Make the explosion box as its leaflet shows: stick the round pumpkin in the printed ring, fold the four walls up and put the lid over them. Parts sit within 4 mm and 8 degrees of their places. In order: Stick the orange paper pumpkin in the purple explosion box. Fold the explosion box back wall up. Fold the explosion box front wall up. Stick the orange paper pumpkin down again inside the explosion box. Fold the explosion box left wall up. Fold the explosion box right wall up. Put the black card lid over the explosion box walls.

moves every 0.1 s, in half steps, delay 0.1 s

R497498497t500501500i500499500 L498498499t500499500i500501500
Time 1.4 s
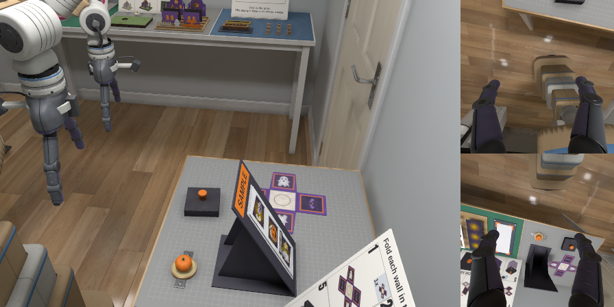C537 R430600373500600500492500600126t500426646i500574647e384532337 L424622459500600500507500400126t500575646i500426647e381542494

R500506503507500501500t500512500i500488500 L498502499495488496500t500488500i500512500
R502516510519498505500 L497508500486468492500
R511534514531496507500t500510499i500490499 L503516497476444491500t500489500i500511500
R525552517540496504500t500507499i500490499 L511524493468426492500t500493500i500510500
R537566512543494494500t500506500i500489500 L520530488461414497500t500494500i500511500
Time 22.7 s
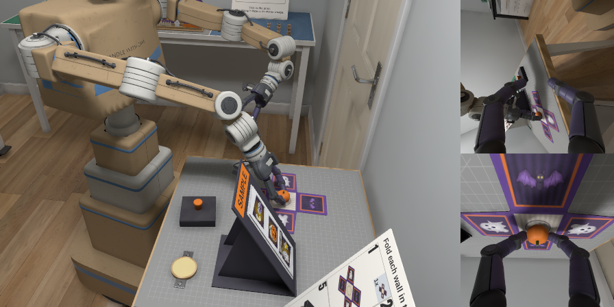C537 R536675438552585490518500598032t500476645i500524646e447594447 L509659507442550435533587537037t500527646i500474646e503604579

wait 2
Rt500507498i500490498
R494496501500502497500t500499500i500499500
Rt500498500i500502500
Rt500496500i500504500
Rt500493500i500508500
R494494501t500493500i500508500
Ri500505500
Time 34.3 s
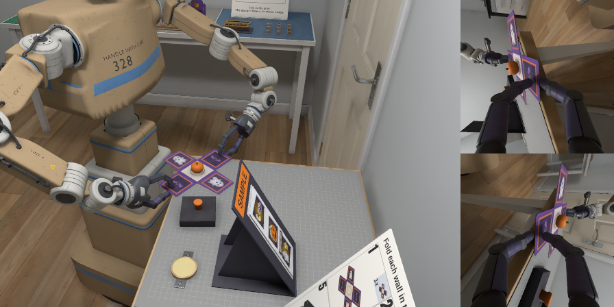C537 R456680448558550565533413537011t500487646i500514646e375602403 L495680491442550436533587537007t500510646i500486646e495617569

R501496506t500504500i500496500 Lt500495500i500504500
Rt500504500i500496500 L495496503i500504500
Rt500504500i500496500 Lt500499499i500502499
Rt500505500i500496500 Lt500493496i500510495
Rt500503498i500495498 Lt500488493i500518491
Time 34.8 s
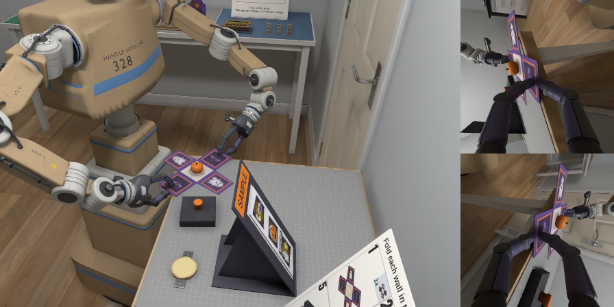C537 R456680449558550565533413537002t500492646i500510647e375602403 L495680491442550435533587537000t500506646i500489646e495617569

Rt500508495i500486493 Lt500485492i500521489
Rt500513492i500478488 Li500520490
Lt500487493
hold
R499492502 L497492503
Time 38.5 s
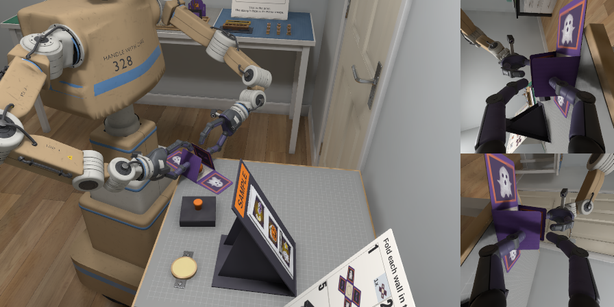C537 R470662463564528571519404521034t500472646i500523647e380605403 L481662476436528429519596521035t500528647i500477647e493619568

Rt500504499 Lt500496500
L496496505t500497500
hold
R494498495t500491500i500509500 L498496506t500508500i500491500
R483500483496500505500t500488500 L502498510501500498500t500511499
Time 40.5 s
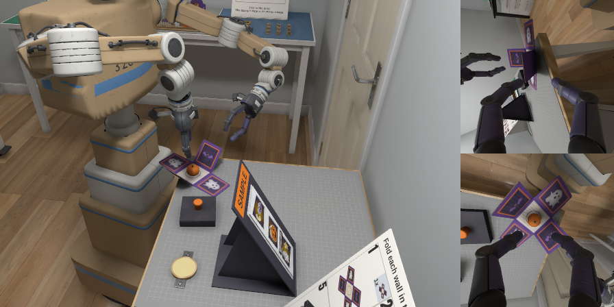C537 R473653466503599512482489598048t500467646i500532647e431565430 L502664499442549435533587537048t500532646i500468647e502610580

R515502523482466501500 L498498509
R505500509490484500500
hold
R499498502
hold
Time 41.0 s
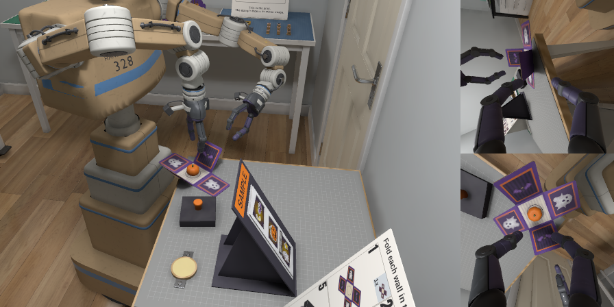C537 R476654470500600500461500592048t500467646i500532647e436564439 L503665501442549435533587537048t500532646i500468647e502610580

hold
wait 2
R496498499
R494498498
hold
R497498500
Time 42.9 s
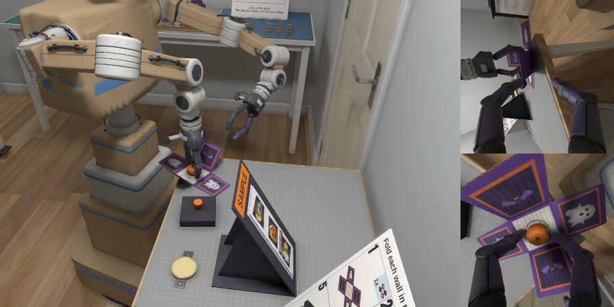C537 R473675466500600500461500592048t500467646i500532647e439576435 L503665501442549435533587537048t500532646i500468647e502610580

R499498502
hold
Rt500505500i500495500
hold
Ri500495500
Rt500505500i500495500
Ri500495500
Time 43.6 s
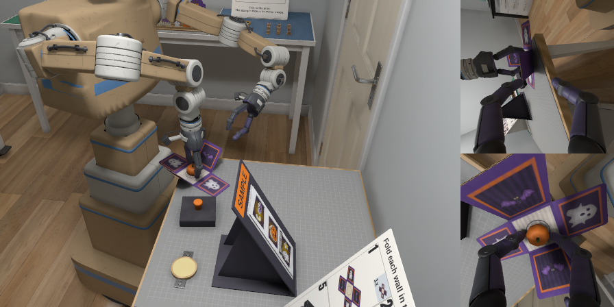C537 R473675466500600500461500592039t500472646i500527647e439577435 L503665501442549435533587537048t500532646i500468647e502610580

Rt500504500i500495500
Rt500502499i500495498
Rt500505498i500490497
Rt500507498i500487496
Rt500508498i500489497
Rt500509498i500488497
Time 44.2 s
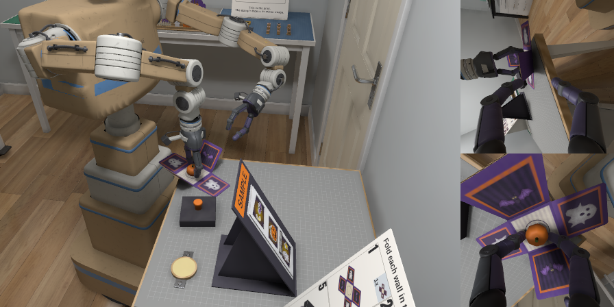C537 R473675466500600500461500592034t500474646i500524646e439577435 L503665501442549435533587537048t500532646i500468647e502610580

hold
hold
Ri500487496
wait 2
R499492502500504500500
R499488502500512500500
R500488503500534500500
R501492506500556500500
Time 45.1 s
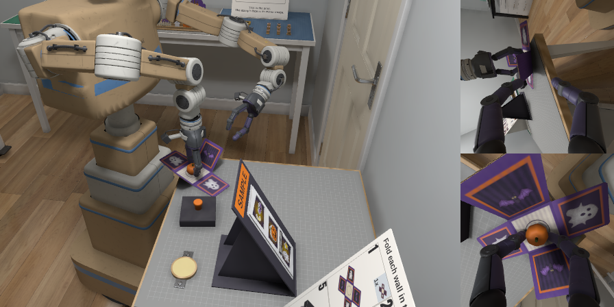C537 R473674467500600500471500596033t500474646i500524646e439576435 L503665501442549435533587537048t500532646i500468647e502610580

R502496507500572500500
R502498507500578500500
R502498507500580500500e506516505
R503498505500582500500
R503498505500582500500
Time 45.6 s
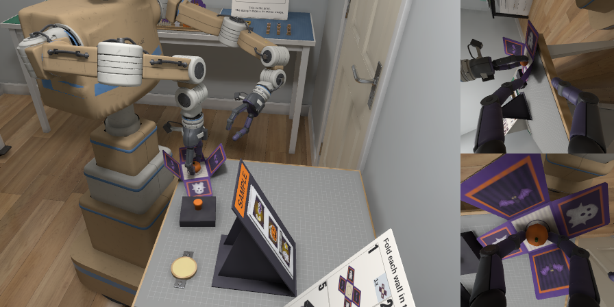C537 R475674468500600500538500592033t500474646i500524646e440580435 L503665501442549435533587537048t500532646i500468647e502610580

R503498505501582498500
R503496505501582498500e503504505
R502498507500578500500e507492513
R501502506500564500500
R499506504500546500500
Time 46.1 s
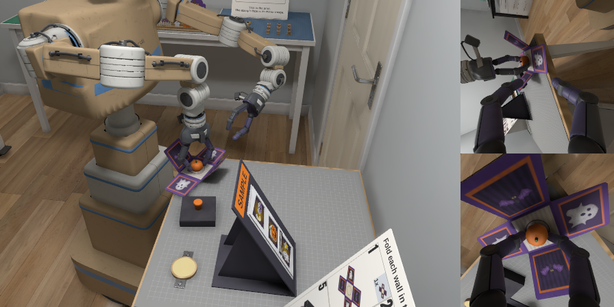C537 R476674469500600500588500548033t500474646i500524646e441581436 L503665501442549435533587537048t500532646i500468647e502610580

R499506502500526500500
R499504502
R499502502
hold
hold
Rt500505499i500494499 L494500501t500498500i500504499
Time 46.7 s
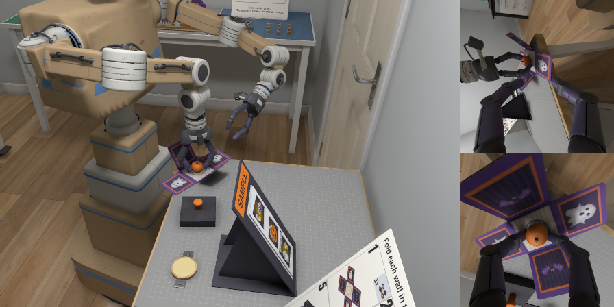C537 R476676470500600500593500537033t500474646i500524646e441583436 L503665501442549435533587537048t500532646i500468647e502610580

Rt500499500i500499500 L493502499t500493499i500511498
Rt500498500i500502500 L491504498t500497500i500505499
R497496500t500496500i500504500 L491506498t500492499i500511498
R497484500i500503500 L490508497t500502501i500495501
R496470499501500498500t500499500 L489510494
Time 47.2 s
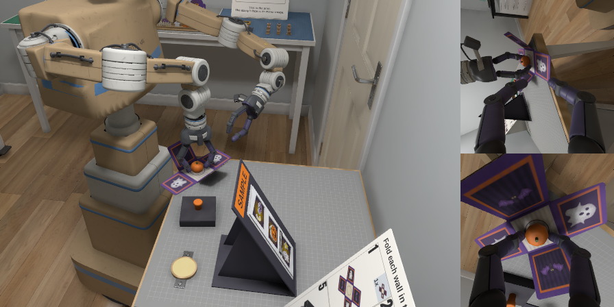C537 R476675469500600500593500538039t500471646i500527646e441583436 L502666500442549435533587537032t500526645i500478645e502610579

R489452494503496493500i500502500 L489510494
R481444482510490485500 L488510496
R463458460522480469500 L487510494
R445480440534468455500e339520359 L488510493
R434494432540464447500t500499500e291544364 L489508494
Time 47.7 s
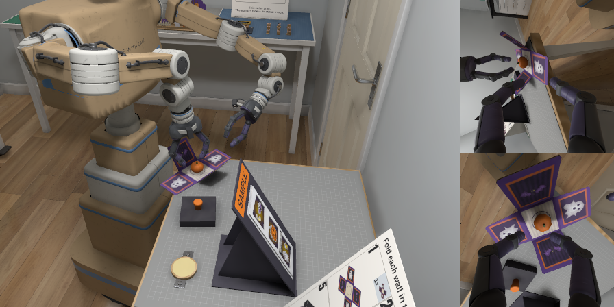C537 R470665462519597515584476548042t500471646i500529647e420579416 L501670497442549435533587537043t500530646i500471646e500612576

R432498432542462444500 L491506498
R436506436542466444500 L493502499
R441516437542470444500 L493502502
R451528443541480449500 L495500503500502500500
R462538454537492458500
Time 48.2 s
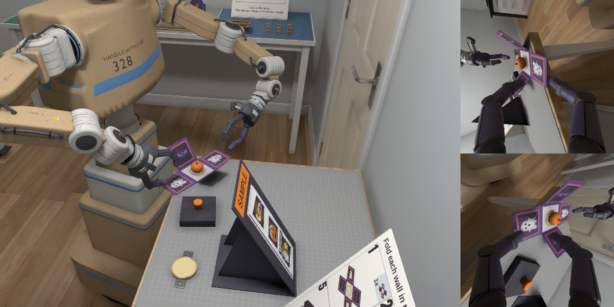C537 R456667447550566556546425548043t500470646i500529647e370595403 L499672496442550435533587537043t500530646i500471646e499613575

R471536469527498470500 L499498502500500500500
R480522484515500484500
R491508495506500492500
R497502500503500497500
hold
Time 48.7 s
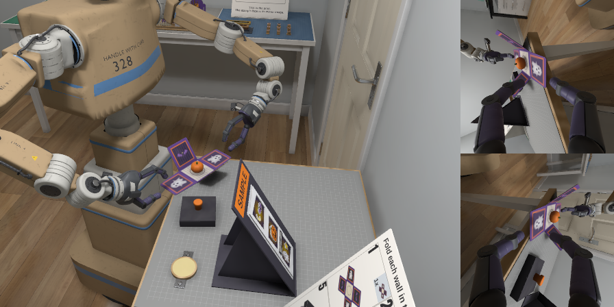C537 R452672443558550564533413537043t500470646i500529647e366599404 L500672496442550436533587537043t500530646i500471646e499613574

hold
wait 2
L493496505
R502496504 L494494508
L494494508
R501496506 L495492506
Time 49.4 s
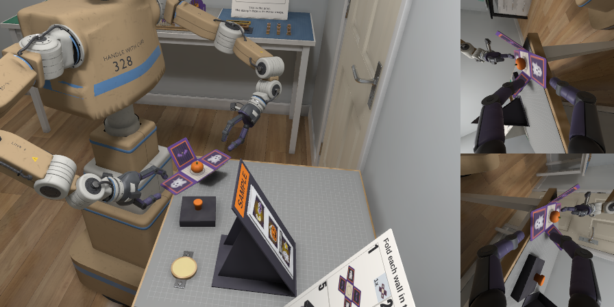C537 R452673443558550564533413537043t500470646i500529647e366599404 L499672496442550435533587537043t500530646i500471646e499613575

hold
L496496505
hold
R500502503t500505500i500495500 L496502502t500494500i500505500
R502510507 L491514498
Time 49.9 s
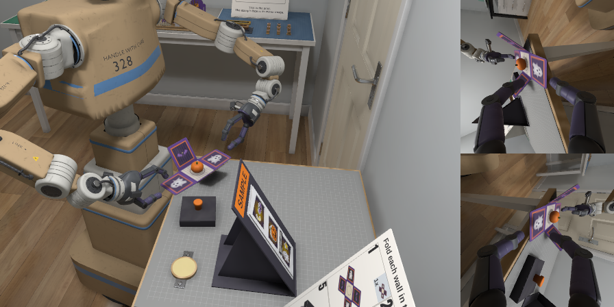C537 R452673443558550564533413537043t500470646i500529647e366599404 L499672497442550435533587537043t500530646i500471646e499613575

R502516510500498500500t500505500i500495500 L490520497500498500500t500494500
R502518510t500505500i500495500 L490520497t500494500i500505500
R504516508t500505500i500495500 L491516498t500494500i500505500
R505514509t500505500i500495500 L490514497t500494500
R507512511t500505500i500495500 L488512496t500494500i500505500
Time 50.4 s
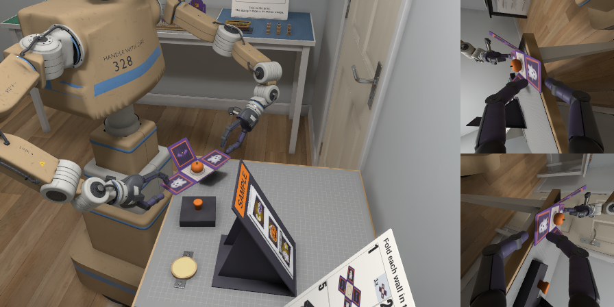C537 R453677445558550565533413537027t500478646i500521646e370601403 L497677495442550435532587537024t500519646i500478646e497616573

R507510513t500505500i500495500 L488510493t500494500i500504500
R509506515t500505500i500495500 L488506493t500494500i500504500
R508502512t500505500i500495500 L488502493t500494500i500505500
R508500512t500505500i500495500 L488500493t500494500
R507498511t500505500i500495500 L488498496t500494500i500505500
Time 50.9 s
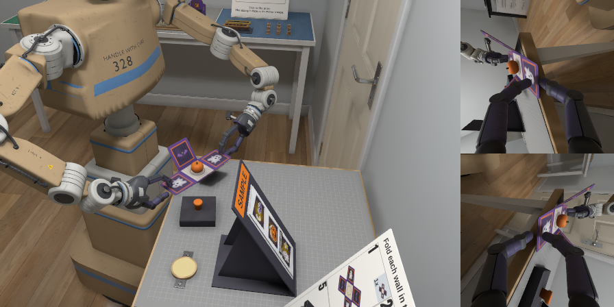C537 R456680447558550565533413537012t500486646i500514647e374603403 L495680492442550435533587537009t500510646i500484646e495617570

R505496509t500505500i500495500 L490496497i500505500
Rt500505500i500495500 Li500505500
Rt500505500i500495500 Lt500497499i500502499
Rt500502499i500497499 Lt500492496i500510496
Rt500507496i500488494 Lt500486492i500517491
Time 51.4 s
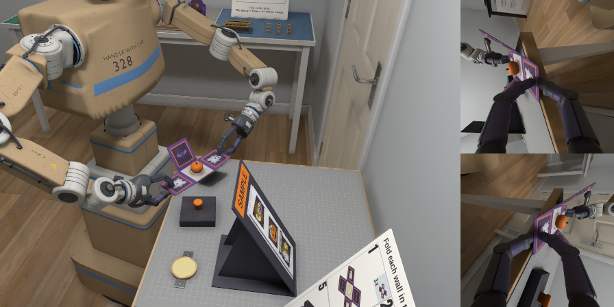C537 R456680449558550565533413537001t500492647i500509647e374603403 L494680491442550435533587537001t500506647i500488647e495617570

Rt500513493i500480489 Lt500485492i500521490
R499498504t500514492i500479488 Li500521490
Rt500514493i500479489
hold
R499494502 L496494502
R500488503 L496486502
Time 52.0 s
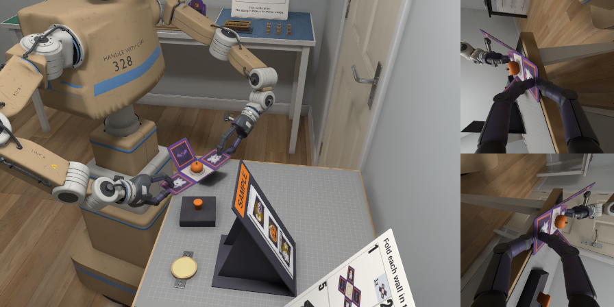C537 R457680449558549565533413537000t500493645i500508646e374603403 L494680491442549435532587537000t500503645i500489646e495617570

R501478506 L494476501
R504468508 L491468498
R507462511 L488462496
R510460516 L483460492
R515462520 L480460486
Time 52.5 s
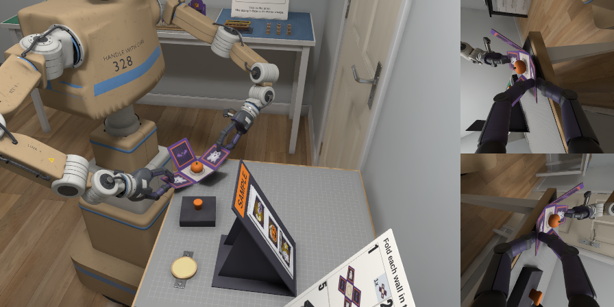C537 R458673450558550565533413537000t500495645i500507646e372600403 L493673490443550435533587538000t500502645i500490646e497616574

R518462525e515486497 L478462482
R520468526 L477468481
R520472526 L475474480t500490495i500522489
R518480525t500510496i500478488 L477478481
R515486523 L479484485
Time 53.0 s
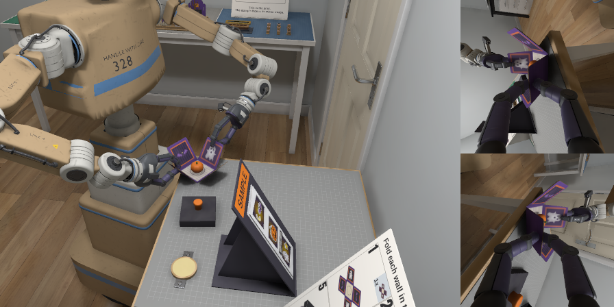C537 R463666455558550565533413537000t500496644i500508647e375598403 L488666484442550435533587538000t500501644i500488647e497616574

R510490516 L485490490
R505494509
Rt500508496
L494496501
Lt500492496i500524486
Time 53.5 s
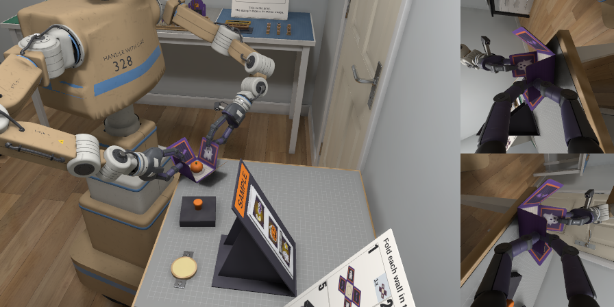C537 R464665458557551564534414538000t500496643i500510648e376598402 L486665482443551435533586538000t500501644i500487647e497616573

R499498504t500505498i500486493 Lt500495498i500514493
R497498503t500501500i500499500 L497498503t500499500i500501500
Rt500498500i500502500 Lt500502500i500498500
R500498503503500497500t500496501i500504500 L496498502496500502500t500504500i500497500
R503496505504500495500t500489501i500508498 L493496499495500503500t500514501i500493499
R505496509507500495500t500480502i500514498 L490496497493500505500t500523502i500487498
R507494511508500493500t500481502i500511499 L488494496492500507500t500524502i500491499
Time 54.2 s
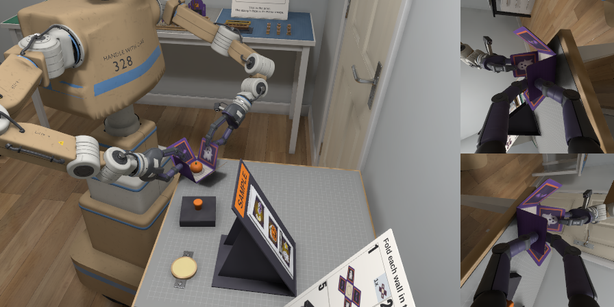C537 R465664458558548566532412536011t500489644i500516647e377599402 L486664482442548434532588536012t500510644i500481648e497617573

R506494512509500492500t500490501i500505500 L489492494491500508500t500511501i500497499
R509490515512500489500t500498500 L488490493487500510500t500501500i500502500
R513488518513500487500 L483488489486500511500t500496500
R515488520513500487500t500502500i500499500 L480488486487500513500
R514490521512500489500 L481490485488500511500t500498500
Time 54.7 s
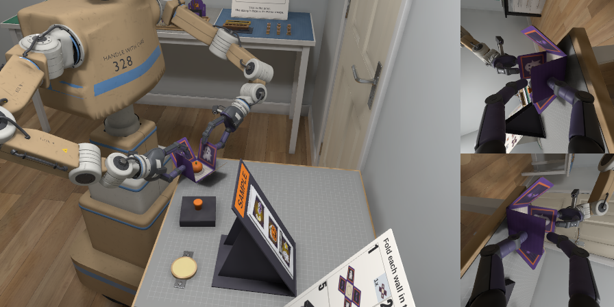C537 R468663461562536570524407527032t500475646i500524647e379602403 L483663479438536430524593527031t500524646i500477647e495619571

R510494516510502490500t500501501 L484494487488500508500
R507496511508502493500t500501501 L489496494492500507500
R502498507505500497500 L493496499495500503500
Lt500500501
hold
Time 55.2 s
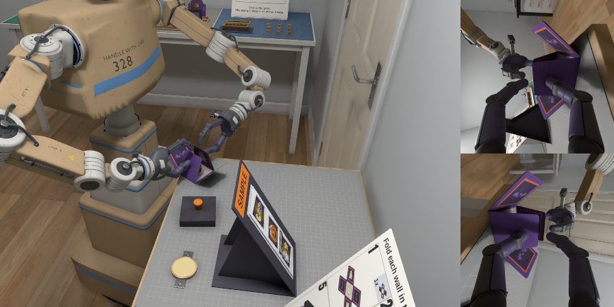C537 R470662464564528572518404520030t500477647i500523647e381605403 L480662476436528428518596520029t500523646i500477647e493620568

Rt500499500
hold
R494498498497500500500t500489500i500510500 L501496511501500498500t500511500i500490500
R486498486495500503500t500474499i500521500 L513496526505500497500t500527499i500478500
R471496472491500508500t500467499i500532500 L526494544511498493500t500534499i500468500
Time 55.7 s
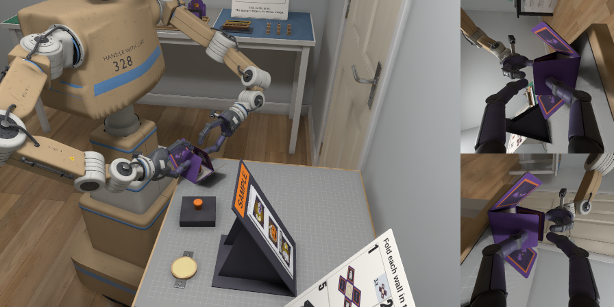C537 R469662463564528572519404521040t500471647i500527647e380604403 L481662477436529428519596521039t500528647i500473647e494620570

R457494455484500513500t500464499i500537499 L542490562518498487500t500535499i500463500
R452486448476500520500t500472500i500529500 L552488570528496491500t500527500i500471500
R458472456469500529500i500521499 L545490559537488512500t500515501i500480499
R475458474460498537500t500494500 L532496544545478534500t500506500i500490499e512466504
R494446498449498547500t500498499 L519500528549468550500t500504499e507478498
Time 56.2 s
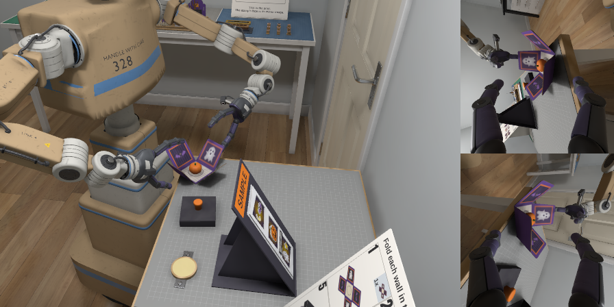C537 R459659452557552564535414538126t500426646i500572647e368595403 L492661490440544433516588544126t500573647i500428647e500615579

R513444518443498552500t500500499e615426495 L512502520552462560500t500502499e504486495
R531454535440500552500e673404511 L509504518552460566500e499492492
R545472549443500549500e711394547 L511504519552460566500e499494492
R558488565445500546500t500500501e729400595 L509504518552460566500e499496494
R560500572448500543500 L507502516552460563500e500498497
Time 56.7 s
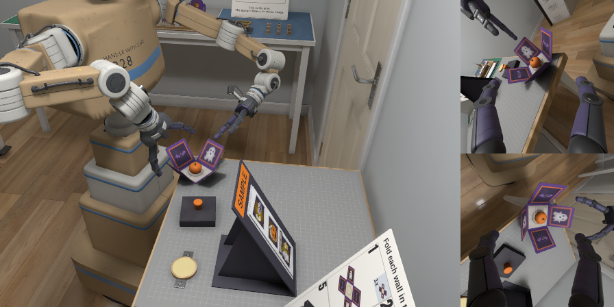C537 R465651458525592530561461569126t500426645i500574647e409573411 L497663495439543433456551574126t500575646i500426647e501613579

R556506571454500538500 L506502518549462560500e500502503
R540504555467500528500e620464635 L503502515539470547500e500502500
R524502534480500515500e565474594 L500500510526480531500
R509498515491500505500 L495496503511490514500
hold
